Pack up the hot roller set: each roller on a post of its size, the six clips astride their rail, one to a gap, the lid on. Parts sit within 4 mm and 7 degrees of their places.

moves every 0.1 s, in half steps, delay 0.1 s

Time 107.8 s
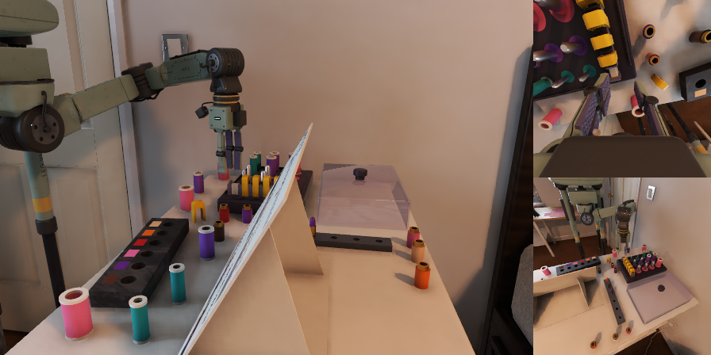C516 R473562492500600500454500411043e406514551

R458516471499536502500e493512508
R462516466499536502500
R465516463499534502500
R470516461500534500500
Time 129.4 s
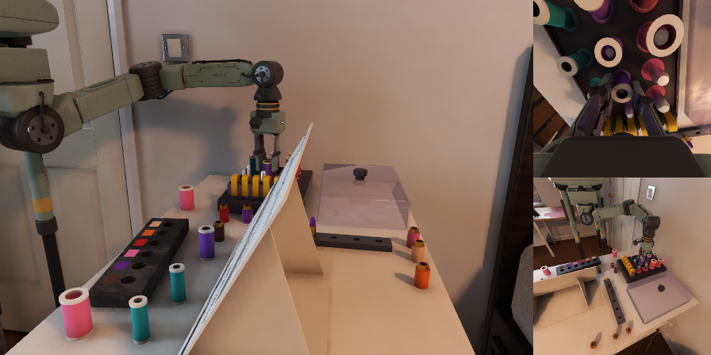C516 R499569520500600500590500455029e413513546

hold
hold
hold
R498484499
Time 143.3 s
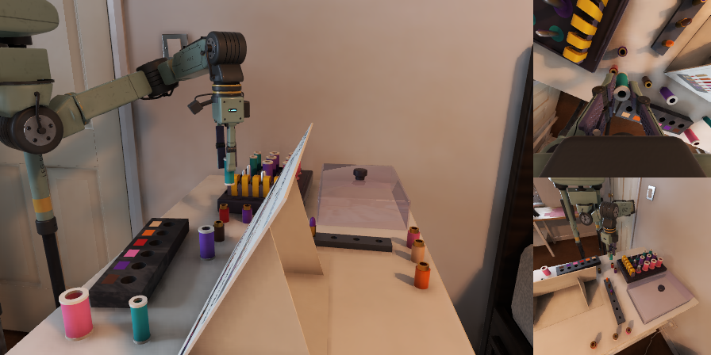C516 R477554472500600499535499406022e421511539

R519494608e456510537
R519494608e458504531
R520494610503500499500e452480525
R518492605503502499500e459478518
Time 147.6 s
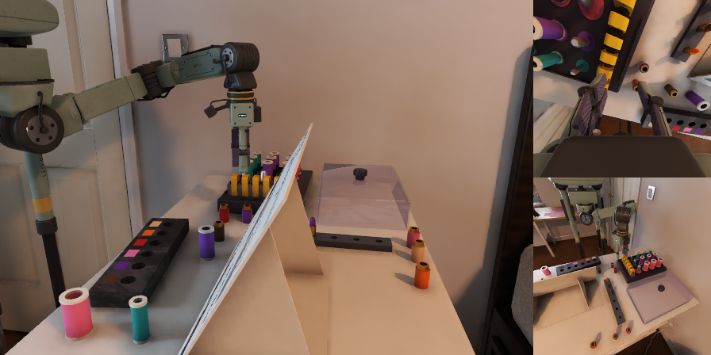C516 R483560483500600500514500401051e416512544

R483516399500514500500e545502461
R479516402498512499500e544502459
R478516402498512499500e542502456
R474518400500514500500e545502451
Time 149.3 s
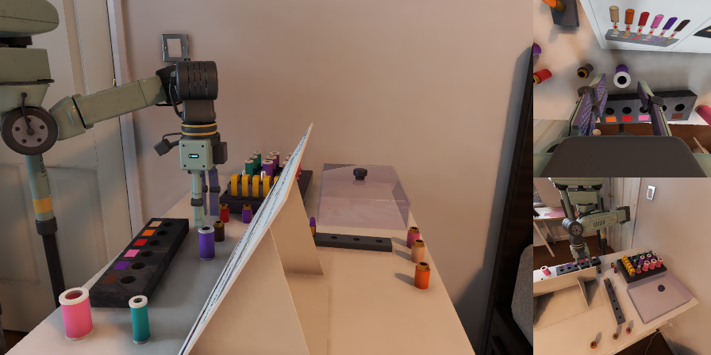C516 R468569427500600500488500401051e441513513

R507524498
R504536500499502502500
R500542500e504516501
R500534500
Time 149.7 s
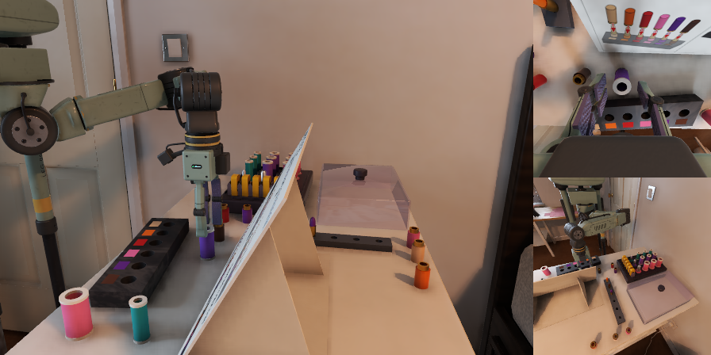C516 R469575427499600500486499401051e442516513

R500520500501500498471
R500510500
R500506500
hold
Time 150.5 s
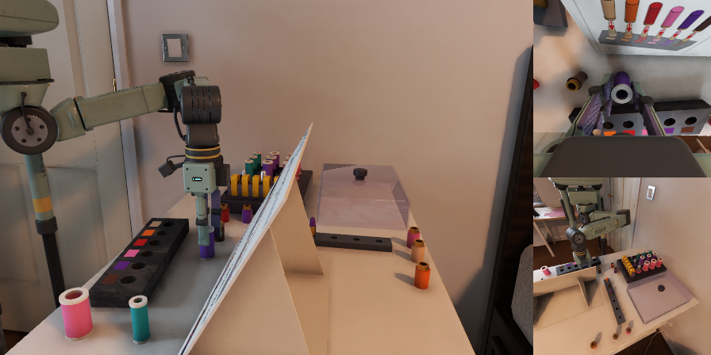C516 R469580427500600500486500401030e442518513

hold
R500484500500500500490
R499464502
R503438514
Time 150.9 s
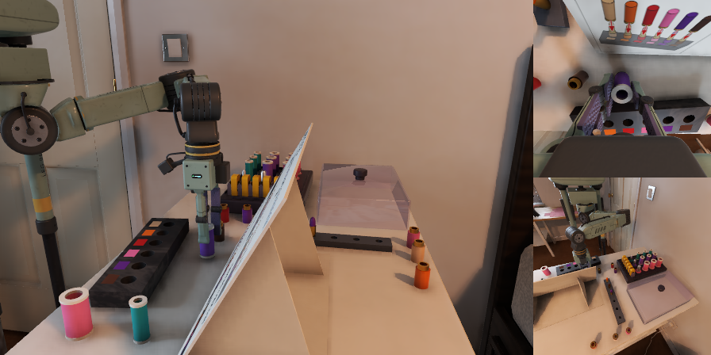C516 R469577427500600500486500401029e442517513

R510418530e482462514
R520422555499502502500e470464534
R528438579
R533462594502502501500
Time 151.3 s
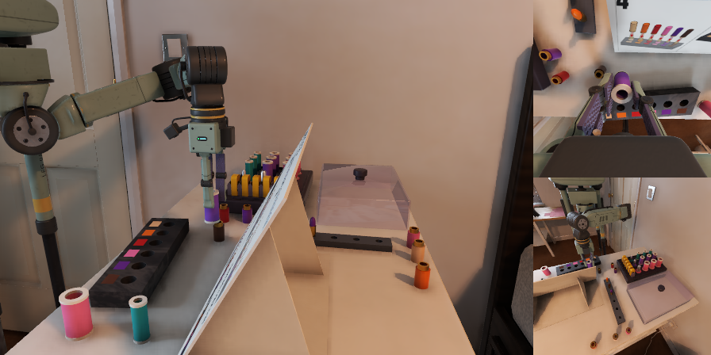C516 R472561436500600499485499401029e438511518

R535476603502502501500
R535486603502502501500e460504553
R536490602e461500547
R535490603503502499500e465504542
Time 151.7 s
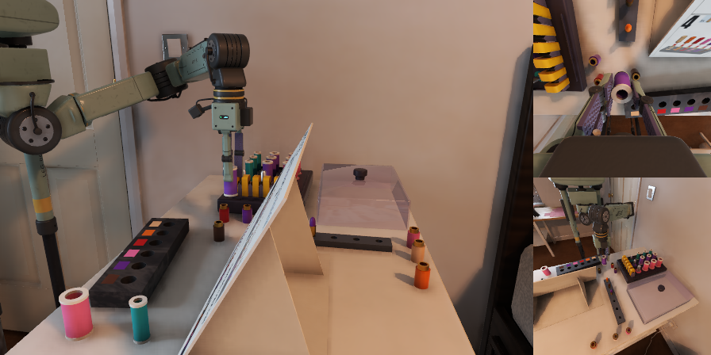C516 R480556458499600499484499401029e430511530

R537488606e466506538
R535490603500502500500e468506533
R534490601500504500500e473504526
R535490599e477502521
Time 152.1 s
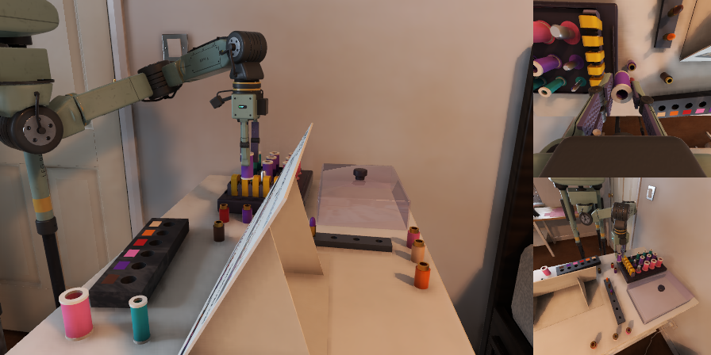C516 R488554482499600499482499402029e422512538

R533490594e484502515
R528492583e488500510
R524494567503502499500
R515494544
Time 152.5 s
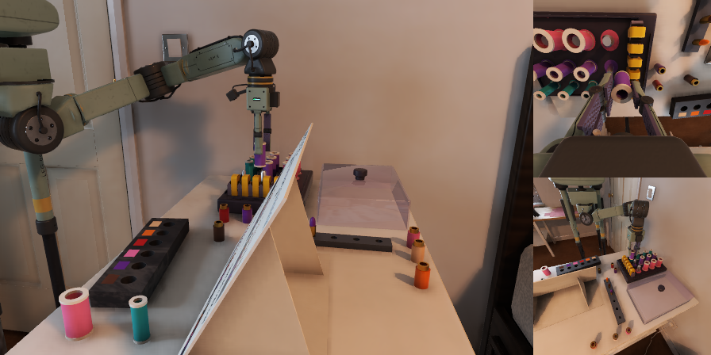C516 R495552501499600499481499402029e418513542

R508496524
R505498510
hold
hold
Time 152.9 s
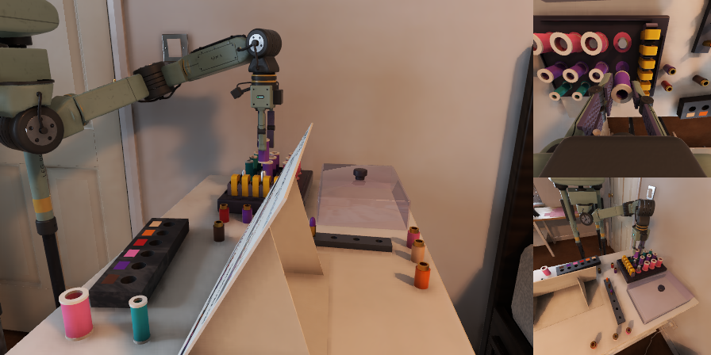C516 R497551506499600500480500402029e418513543

R500500500
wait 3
R500506500
R498516499498500499500
R498532499
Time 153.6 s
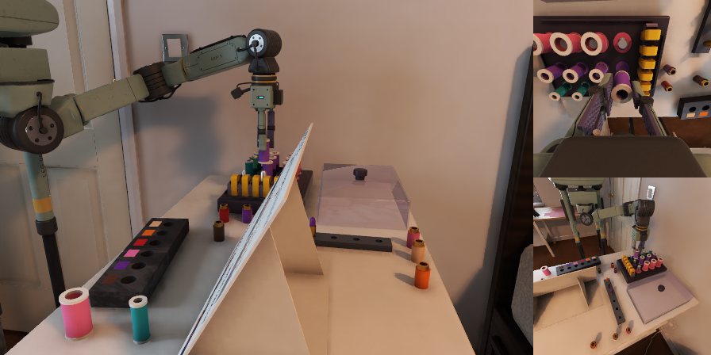C516 R497551506500600500480500402029e418513543

R498544499
R500552500e496522509
R500552500e495520509
R500544500e498518506
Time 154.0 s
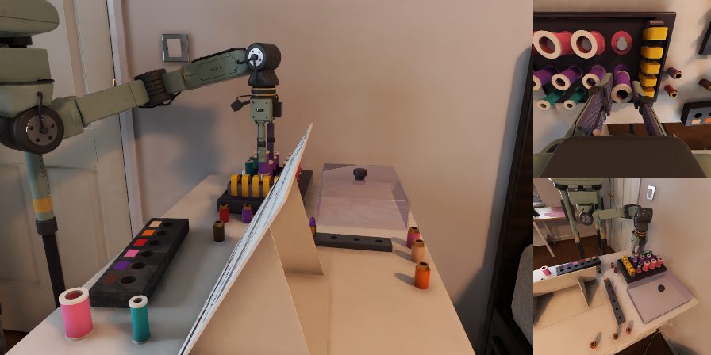C516 R496559506500600500480500402029e417518545

R500536500
R500522500
R500512500500500500510
R500506500
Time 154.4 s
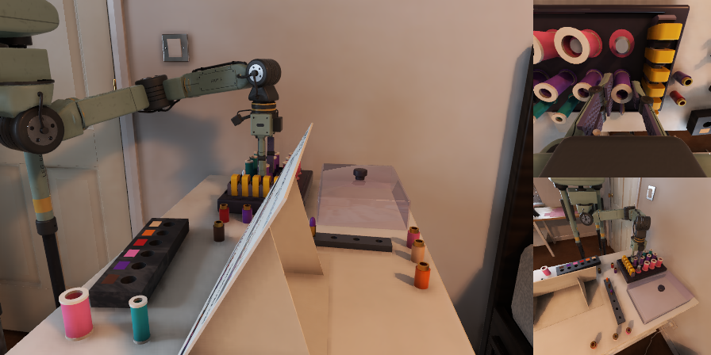C516 R496569506500600500480499402029e416522546

R500504500
hold
hold
hold
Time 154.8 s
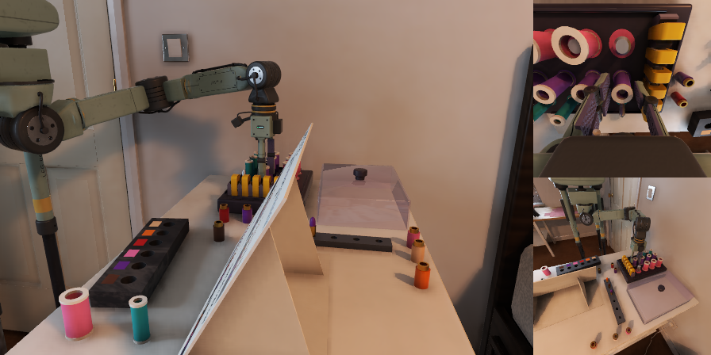C516 R496570506500600500480500402039e416523546

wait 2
R500486500
R498466499
R499440497
R498422489e505460487
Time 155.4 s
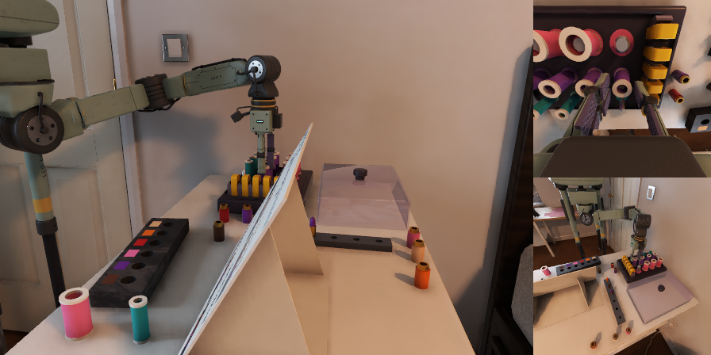C516 R496564506500600499480499402039e417521546

R489432457e506458483
R478454428500498500506e512468481
R473482408e519484479
R469502401e523494479
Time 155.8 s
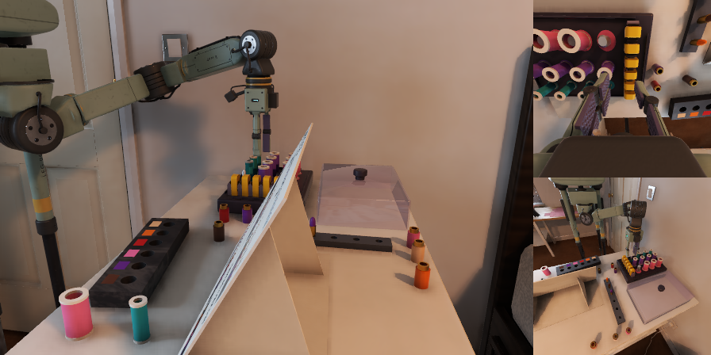C516 R494552497500600500481500402040e418513542

R469512401e526500478
R470514399e528494472
R471516401500498500500
R469516401
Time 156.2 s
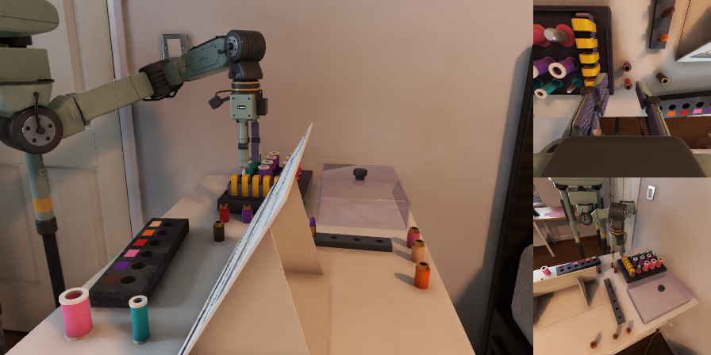C516 R486554472500600500481500402045e424512537

R471514403
R471512401497498501500e536496456
R470514399e536492450
R468514398e537492443
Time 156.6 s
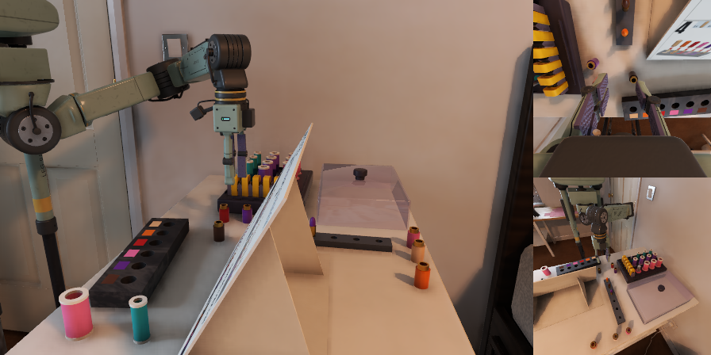C516 R480557450500600500483500401045e431511528

R471514403e535494441
R471512403500498500500e535494436
R470512399e536496428
R471514401e532498427
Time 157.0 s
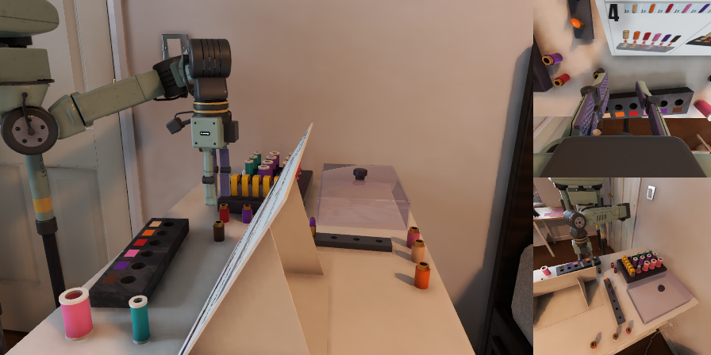C516 R474560431500600500484500401045e440509514

R469514401e529500423
R471514403498498499500e525502422
R470512399e523502417
R471514401e518500415
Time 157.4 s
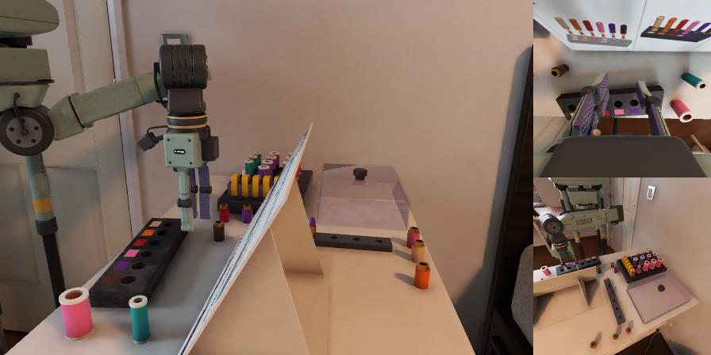C516 R467563409500600500485500401045e446509497

R471514401500498500500
R471512401
R471512403
R472514410e498506420
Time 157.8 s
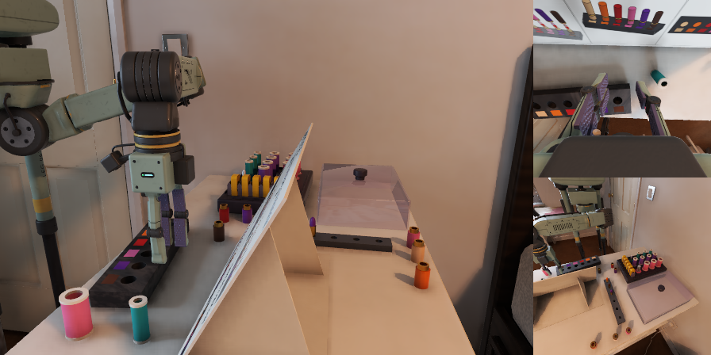C516 R460566384500600501486501401045e450510476

R475512424498498499500e494500431
R482506440
R488504459
R494504476
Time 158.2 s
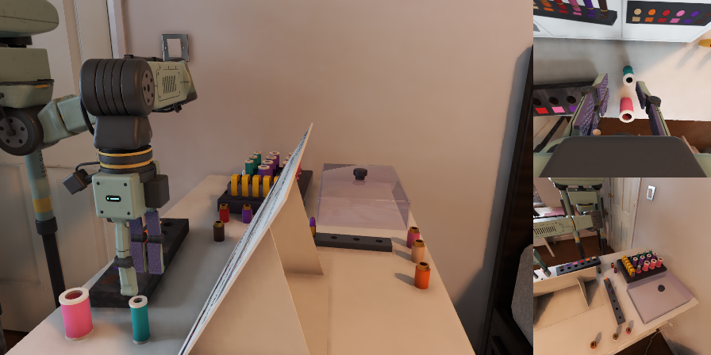C516 R455568370500600501487501401045e449511459

R497502490
R499500497
hold
hold
hold
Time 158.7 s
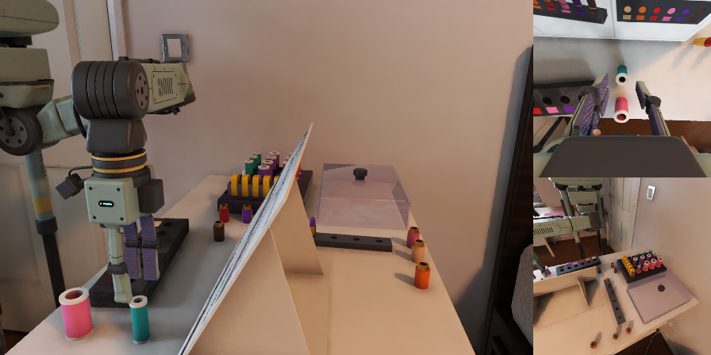C516 R454569367500600500487500401045e448512457

R504510500
R507524498
R505540498
R503546499
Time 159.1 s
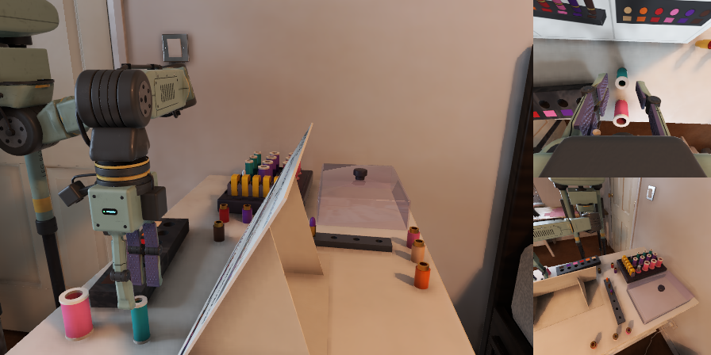C516 R455572366500600500487500401045e449513457

R500536500e503512503
R500520500498500499471
R500510500
R500506500500500500500
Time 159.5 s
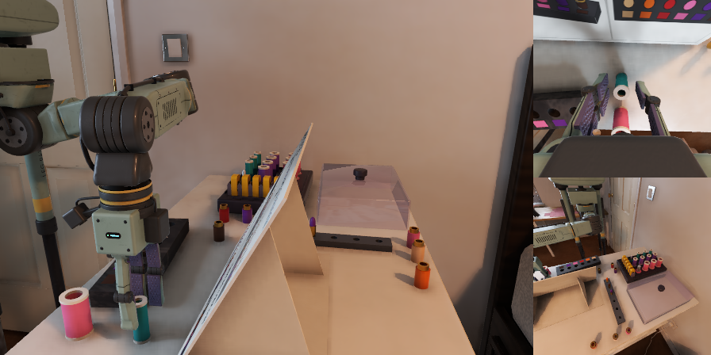C516 R455579366500600499487499401042e450517457

hold
hold
hold
R500484500
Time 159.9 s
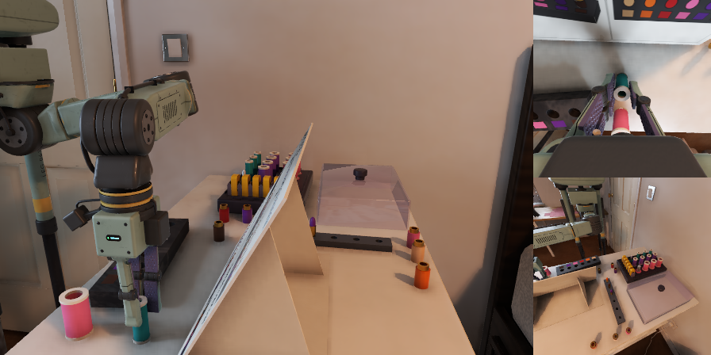C516 R455580366500600500487500401022e450517457

R500466504
R503448525500500500490
R509436549e498464544
R516444575e499464570
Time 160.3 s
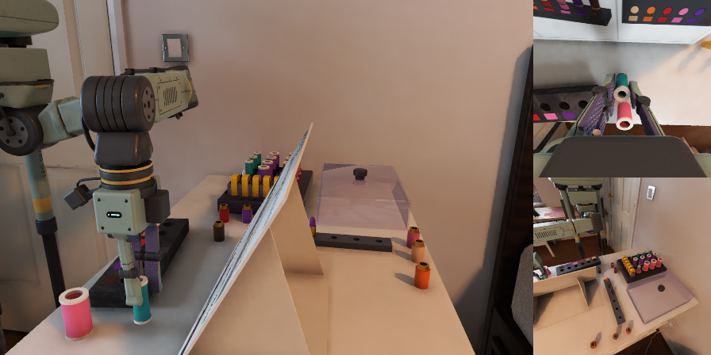C516 R456571370500600500487500401022e449514459

R519462595502502501500e500478590
R520478604e498490600
R522486605501502503500e493492598
R520488604e487494596
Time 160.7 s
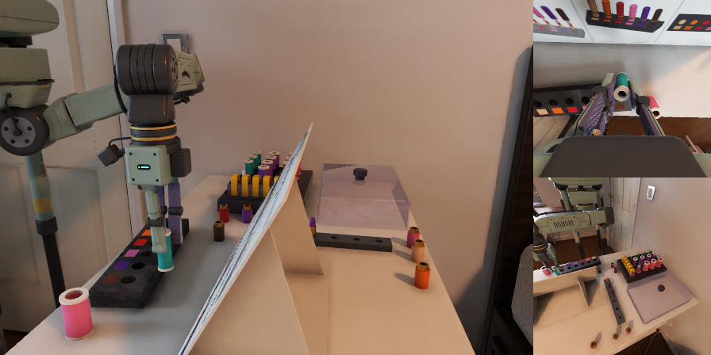C516 R460563390500600499486499401022e449509478

R521490607502502501500e483498596
R522490605e478500592
R521490607e471500592
R521490607502502501500e468504590
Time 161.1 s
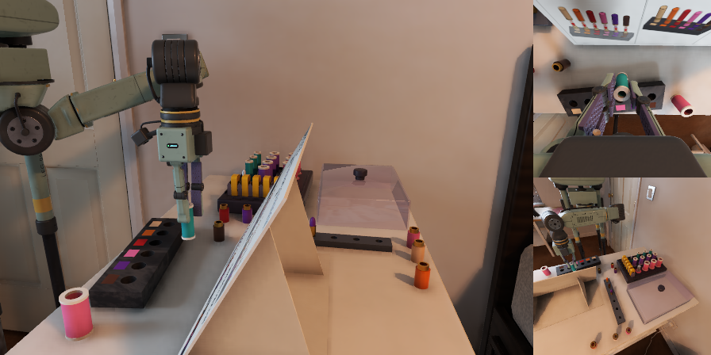C516 R464561411500600499485499401022e445508499

R522490605e466510583
R521490607e460508581
R521490607e456506577
R522490605500502500500e454506570
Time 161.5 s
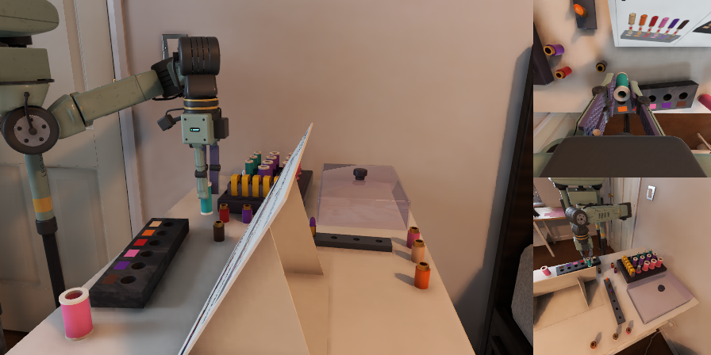C516 R469559434500600500484500401022e437509519

R521490602e454510564
R521490607502502501500e450510562
R520490604e451508554
R521488607e454510549
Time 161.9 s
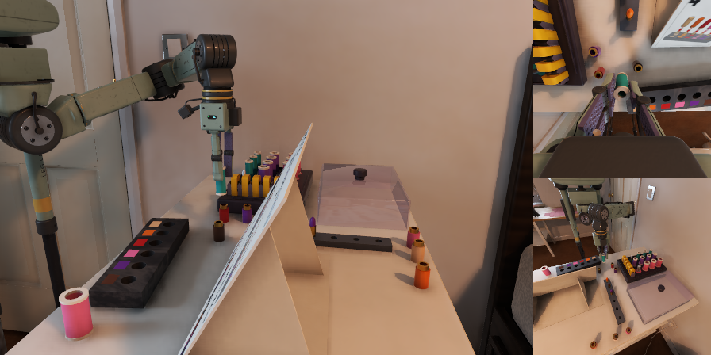C516 R474556460500600499482499402022e427512534

R521488607e453508544
R521490607502502501500e449488538
R521490607e447474531
R522490600e456484526
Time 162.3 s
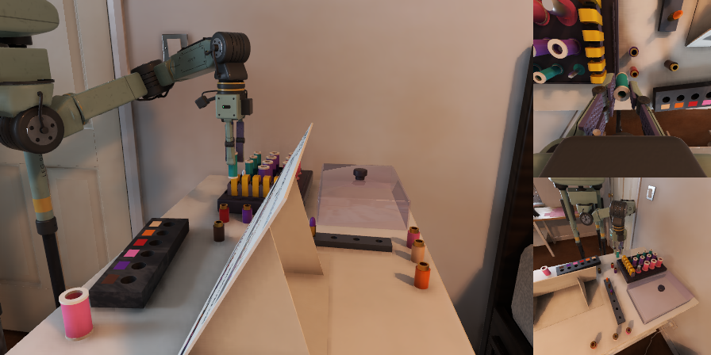C516 R479554484499600499481499402022e416512544

R521490598e464498522
R517492584501502498500e474504518
R512494564
R508496541
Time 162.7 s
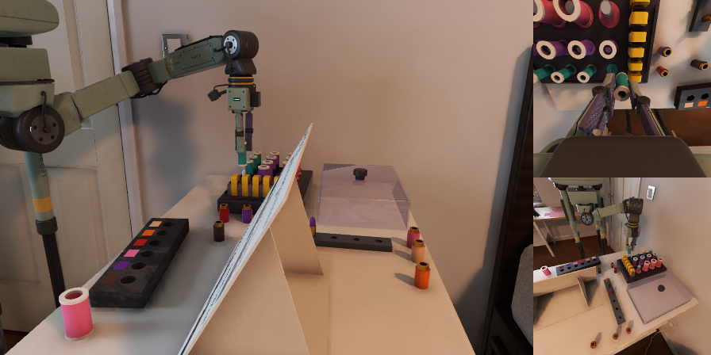C516 R483552504500600499480499402022e408511549

R505498526
R504498512
hold
hold
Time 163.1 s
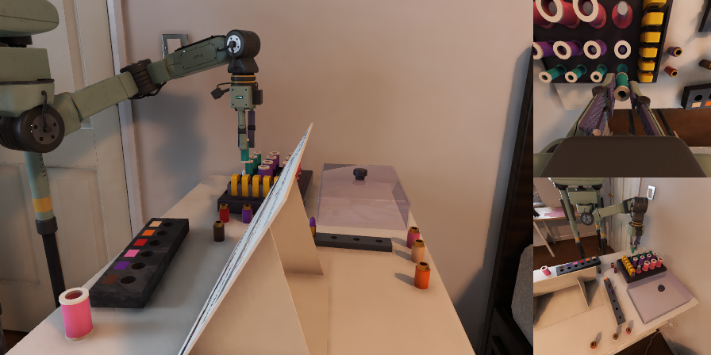C516 R484551509500600500480500402022e406512550

hold
hold
R498508499
R496516499499500502500
R496530500
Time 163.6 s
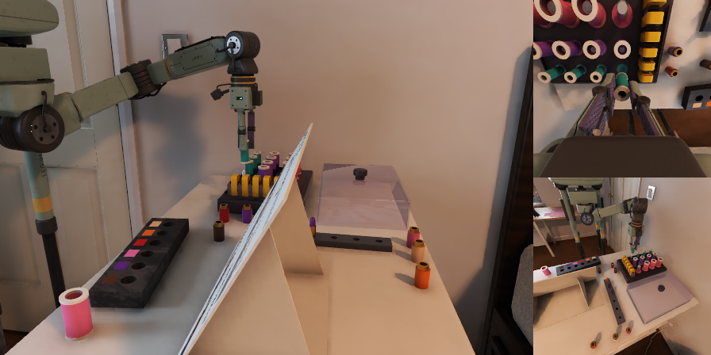C516 R484552509500600500480500402022e406512550

R496542500e495516507
R498552499e495522509
R500552500e497524507
R500546500
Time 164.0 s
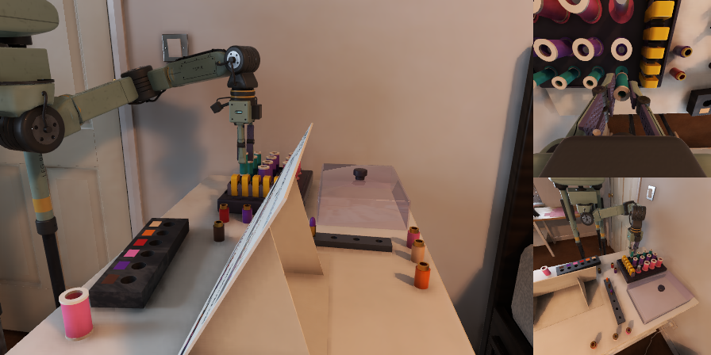C516 R483562509499600500480500402022e405516552

R500534500
R500522500
R500512500500500500514
hold
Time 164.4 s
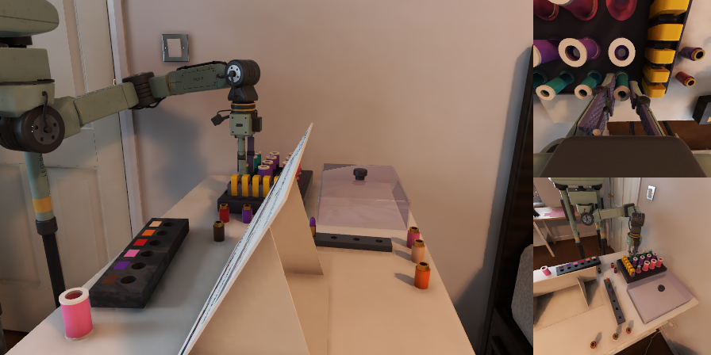C516 R483569509499600500480499402022e405520553

R500502500
hold
hold
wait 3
R500486500
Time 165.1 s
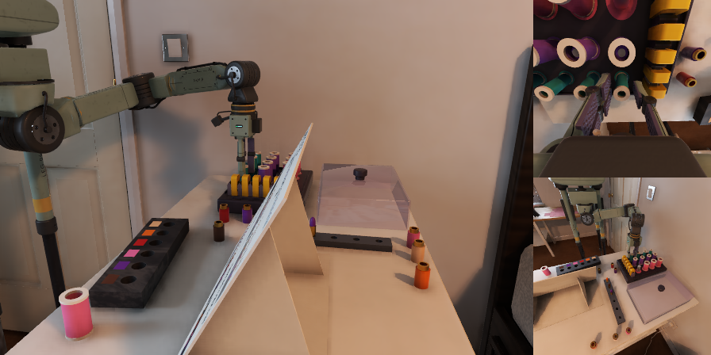C516 R483569509499600500480500402036e405520553

R500468500
R499440497e501466492
R495424490500502500500e502456488
R484442458500510500500e507468488
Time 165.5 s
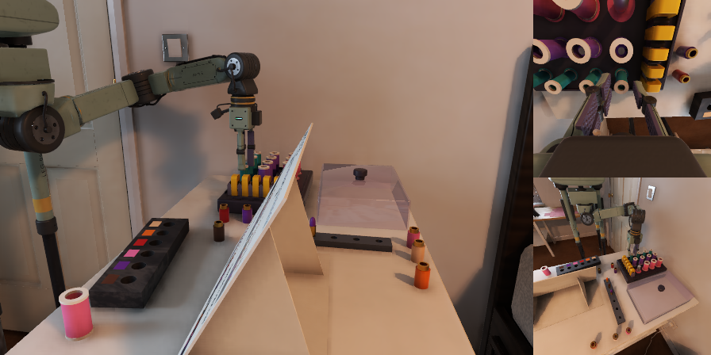C516 R483562509499600500480499402036e405517552

R472480423500520500522e516486487
R464500403500524500500e523496485
R463508400500524500500e528500483
R462512402500526500500e531500480
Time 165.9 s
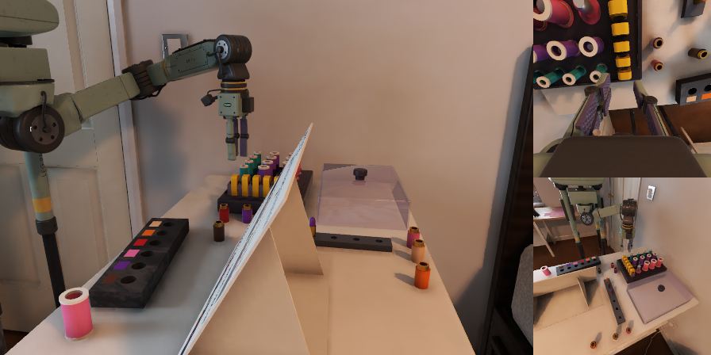C516 R477555494500600500468500405040e408512549

R464512403499526502500e535498475
R464512403497526501500e539498470
R462512402497526501500e543498467
R462510402500524500500
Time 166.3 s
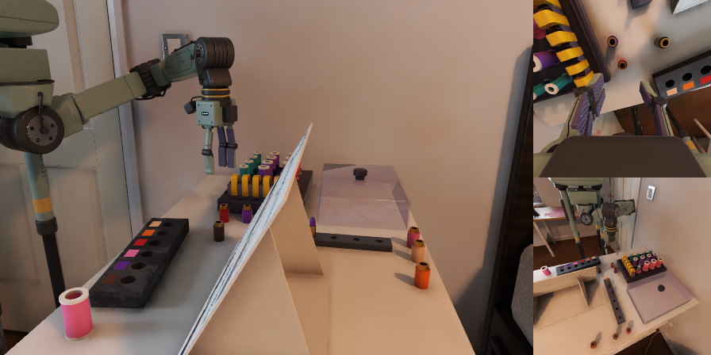C516 R469557472500600500450500414058e416511543

R463512400500524500500
R464512403497526501500e550498448
R462512402497526501500e550496442
R463510400500526500500e553496435
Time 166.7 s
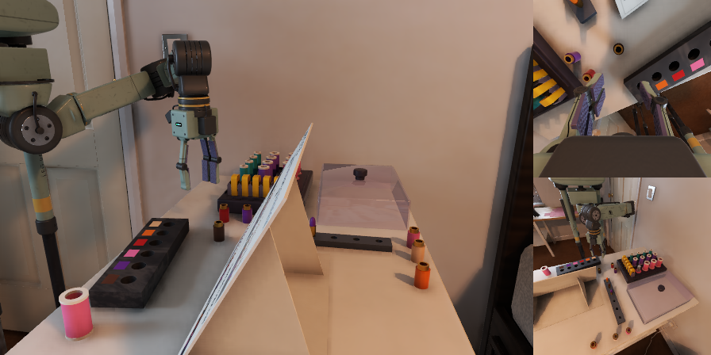C516 R462560453500600500436500423058e427511533

R463510400500526500500e551496427
R462510402498526499500e547496422
R464510405498524499500e543498422
R462512402497524501500e541500415
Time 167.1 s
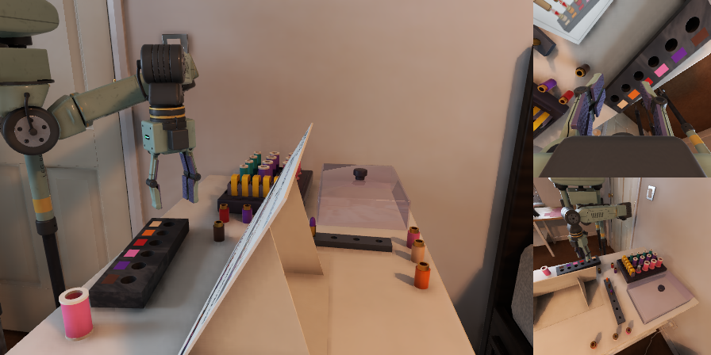C516 R453562428500600501421500439058e438509517

R463512400499526502500e538502412
R463512400500526500500e533500403
R464510403498526499500e526502405
R464510403498526499500e520506403
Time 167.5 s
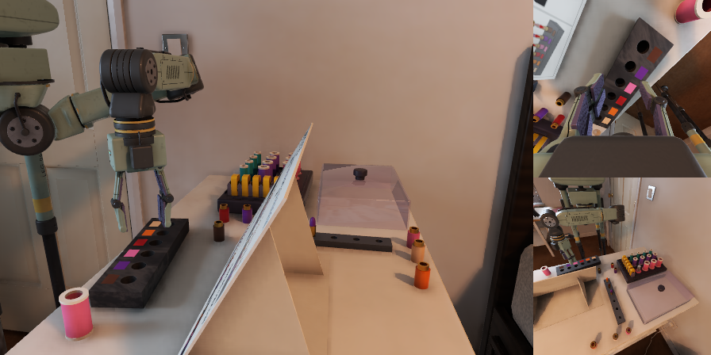C516 R444565406500600501410500456058e446509496

R464510403498524499500e514506402
R464512405498524499500e509510405
R468510411498522499500e503510409
R471508425498520499500e498506422
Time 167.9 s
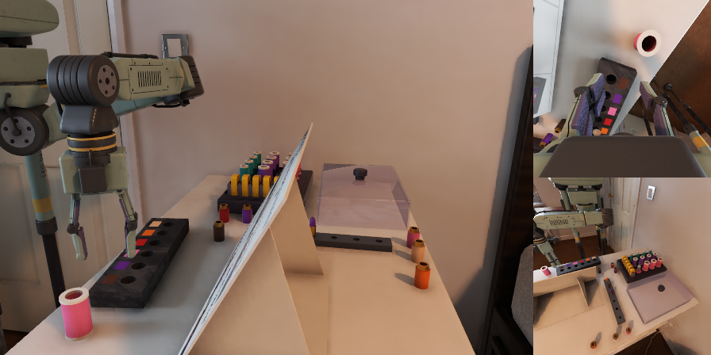C516 R437567388500600501404500472058e450510474

R478506440498516499500e496506438
R487504461498510499500e495504462
R492504476498506499500
R495502490
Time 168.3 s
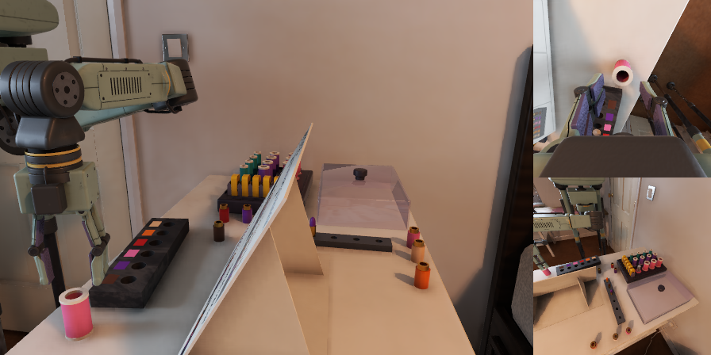C516 R431569371500600501401500486058e449512460

hold
hold
hold
hold
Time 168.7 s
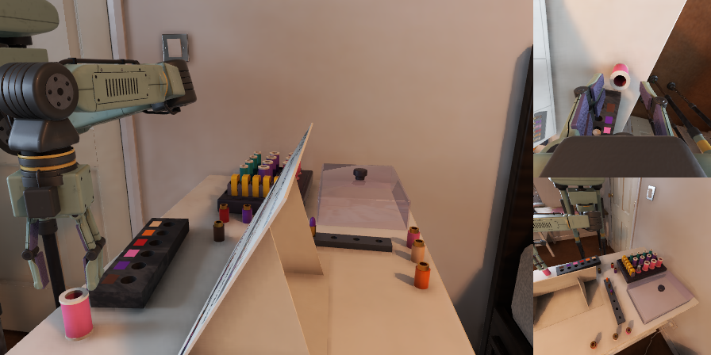C516 R430569370500600500401500487058e449512459

R504510500501500503500
R507522498
R505536498
R503544499
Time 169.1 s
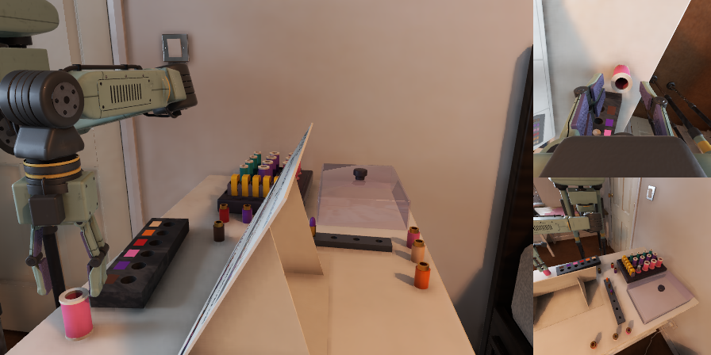C516 R431571370499600500401499487058e449513458

R500538500
R500522500498500499471
R500508500
R499504502500500500500
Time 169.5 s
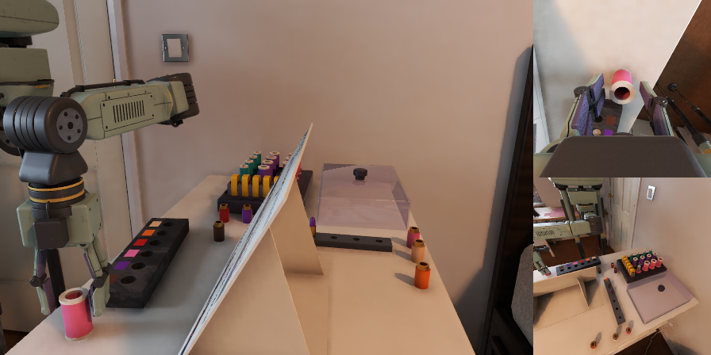C516 R432579370500600500401500487057e450518458

R500502500
hold
hold
hold
